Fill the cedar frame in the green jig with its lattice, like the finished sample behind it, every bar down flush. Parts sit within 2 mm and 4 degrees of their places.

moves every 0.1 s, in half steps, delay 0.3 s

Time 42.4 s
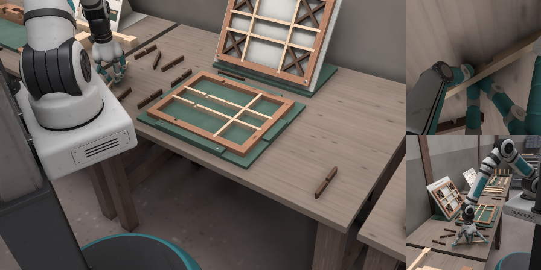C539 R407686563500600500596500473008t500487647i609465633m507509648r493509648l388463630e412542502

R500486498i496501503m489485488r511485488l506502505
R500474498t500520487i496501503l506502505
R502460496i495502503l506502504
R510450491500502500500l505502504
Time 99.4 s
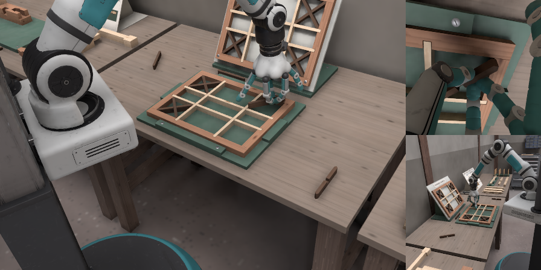C539 R535678505506600497513497401005t500489646i589471645m506509646r494508646l405469643e471542471

R500504498498502504500
R500506496500504504500
R502508498500500504500
R502512498500498504500
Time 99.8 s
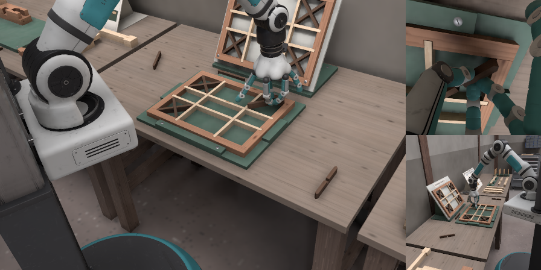C539 R535679505503600496514496401005t500489646i589471645m506509646r494508646l405469643e472543471

R500514498
R500512498500500502500
hold
hold
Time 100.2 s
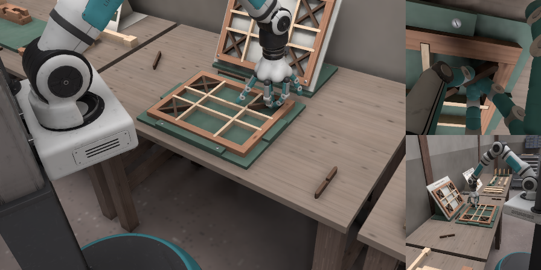C539 R536681505500600496514497401005t500489646i589471645m506509646r494508646l405469643e474545472

hold
Rt500510495m495492495r505491495l499500500
Rt500501500m500499500r500499500
Rt500499500m500501500r500501500
Rm500501499r500500499
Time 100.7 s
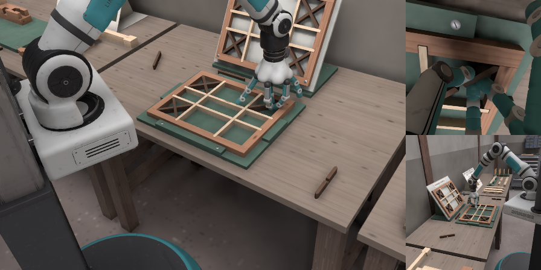C539 R536682505499600496514497401006t500489646i589471645m506509646r494509646l404469643e475546472

Rt500500499m500500499r500500499l498499499
Rt500499499i502500499m501501499r499501499
Rt500497500i504499498m502502500r497503500l498499499
Rt500497500r497503500
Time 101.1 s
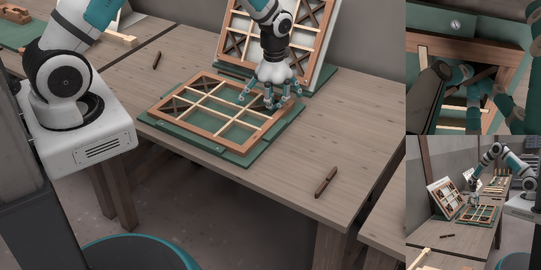C539 R536682505499600496514497401010t500487646i589471645m507511646r493510647l403469642e475546472

R500498498t500499500r499502500l498500499
Rm502502501l499501500
Rl499500499
hold
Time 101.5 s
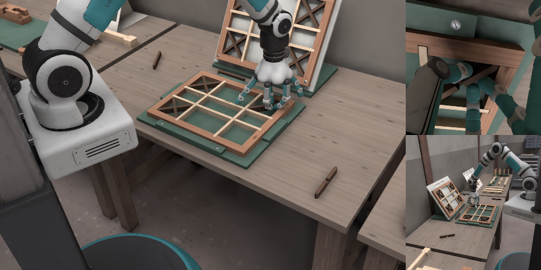C539 R536682505499600496514497401015t500484646i592470643m508512646r490513646l402468641e475546472

Rm502502501l501501501
hold
hold
R500486498t500497500i507498496m504505501r498502500l496499497
R500474494i512496493m505506501l494498495
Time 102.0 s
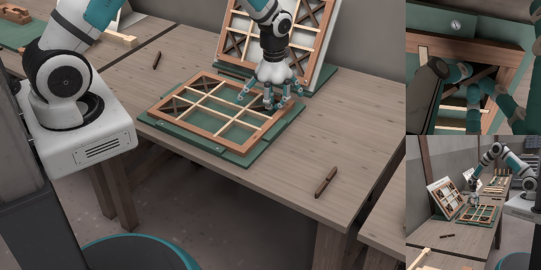C539 R536682506499600496514496401015t500485646i593470643m508512646r491513646l401468641e475546472

R503460482500496500500t500497501i513496492m503504501l489496491
R508454463500492500500i512496491m501500500l491497493
R516462435502486500500i508497493m499499500
R521476409502482500500t500499500
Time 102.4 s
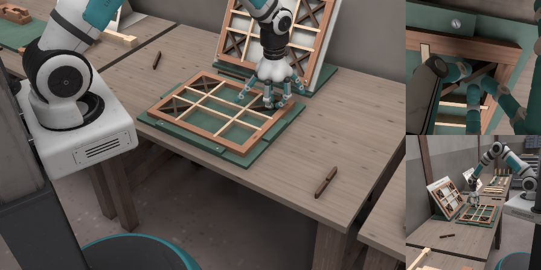C539 R536680505499600496514497401020t500483646i599468640m511516646r490514646l400468640e474545471

R524488394500476500500i503499497l496499496
R526494392500470500500l496499496
R524498394500466500500r500501500
R524498396502464500500i501500499l498499498
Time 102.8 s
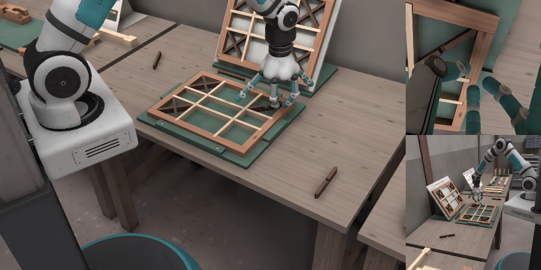C539 R539673493500600497523497403023t500481647i611464631m512516647r489515646l393465634e472539464

R524498400502464500500
R524498400500464500500
R524500398500464500500
R524500394500466500500
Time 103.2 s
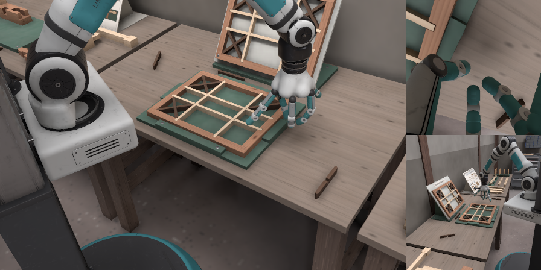C539 R544672470500600498546498411023t500480647i612463629m511516647r489516646l393465634e473538453

R526500392500470500500
R524502394500474500500
R520508405500480500500
R517514421500486500500
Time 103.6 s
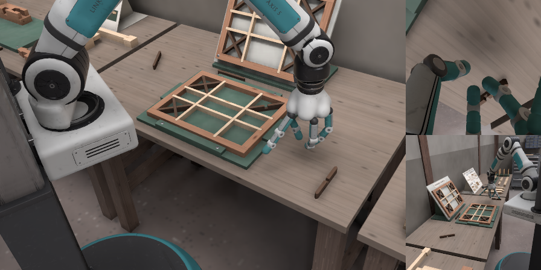C539 R550672449500600500567499426023t500480647i613463629m511516647r489516646l393465635e476539443

R511516449
R506516474
R501510490
hold
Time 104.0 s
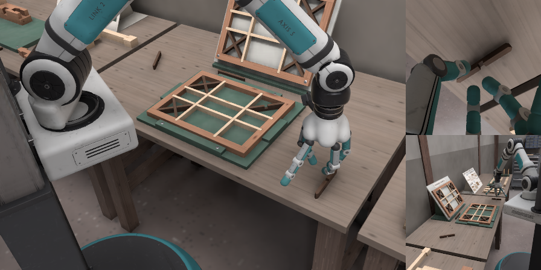C539 R554674428500600501578500437023t500480647i613463629m511516647r489516646l393465635e480542434

hold
hold
R498498500500498500500
R498500500
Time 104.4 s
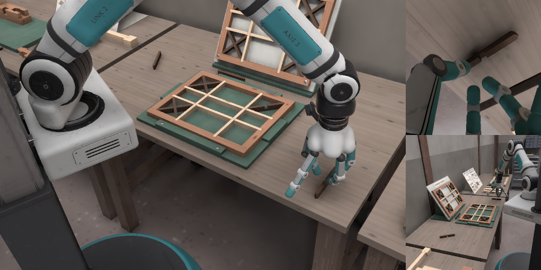C539 R555677425500600500578500438023t500480647i613463629m511516647r489516646l393465635e481544432

R498514500
R496528502
R496534502
R498530500
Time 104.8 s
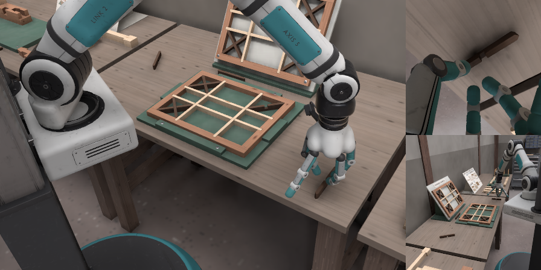C539 R555677425500600500579500439023t500480647i613463629m511516647r489516646l393465635e481544432

R498522500
R498516500
R500506500
hold
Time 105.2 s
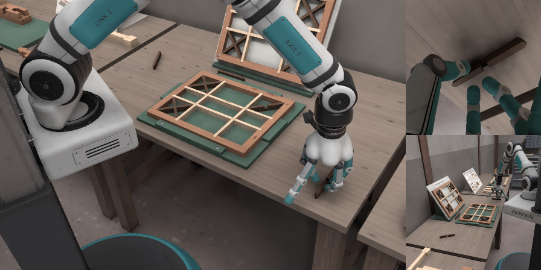C539 R555683425500600500579500439023t500480647i613463629m511516647r489516646l393465635e484548432

hold
hold
hold
hold
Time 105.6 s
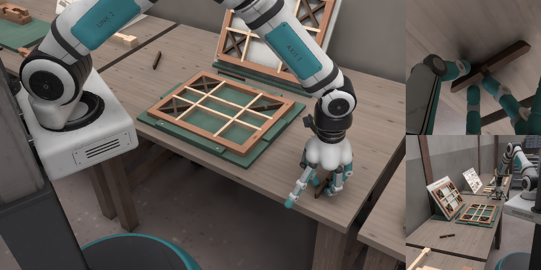C539 R555686425500600500579500439023t500480647i613463629m511516647r489516646l393465635e485549432

hold
R496498502
hold
R498498500
hold
Rt500502500m499498500r500499500l494498494
Rt500505500m497496500r502496500
Rt500505500m497496500
Rt500505500m497495500r503496500
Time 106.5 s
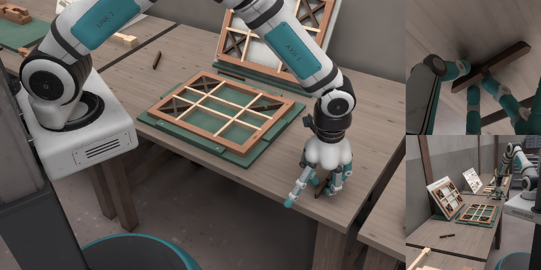C539 R555686425500600500579500439023t500480647i613463629m511516647r489516646l393465635e485549432

Rt500505500m497495500r503496500
Rt500505500m497495500r503496500
Rm496495499r503496500
Rt500505497m497496497r502497498
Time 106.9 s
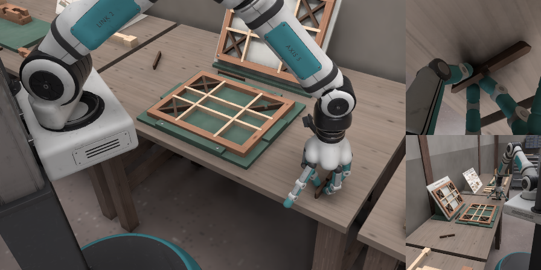C539 R555686425500600500579500439014t500486647i613463629m509512647r491512646l392465633e485549432

Rt500512492i496501504m493490492r506492493l498499498
R498500500t500520486i494502505m489485487r510486488l501500501
R498496500t500521485i494502505m488483487r511485488l504501503
R498484500t500520486i494502505l505502504
